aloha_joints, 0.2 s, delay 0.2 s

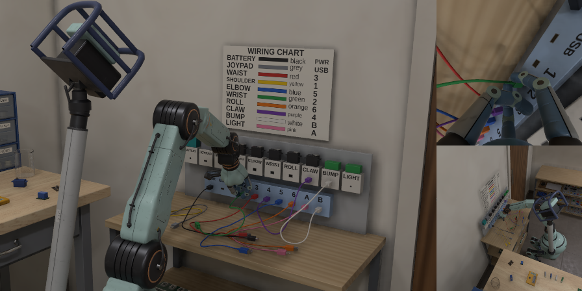R joints -7 10 93 -5 32 12, 618 67 73, 51 4 -86, 86 -4 51, 18, tips 0 28 102, 12 4 146, -10 2 146. Torso joints 48. Base. Camera -941 -800 652, 83 51 -22, 53 -85 1
[-0.125, 0.183, 1.626, -0.084, 0.555, 0.203, 0.13, 0.000, 0.028, 0.102, 0.012, 0.004, 0.146, -0.010, 0.002, 0.146, 0.048, 0.000, 0.000, 0.000]

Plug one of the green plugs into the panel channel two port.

[-0.131, 0.140, 1.675, -0.094, 0.540, 0.216, 0.11, 0.000, 0.028, 0.100, 0.007, 0.001, 0.145, -0.008, 0.004, 0.146, 0.048, 0.000, 0.000, 0.000]
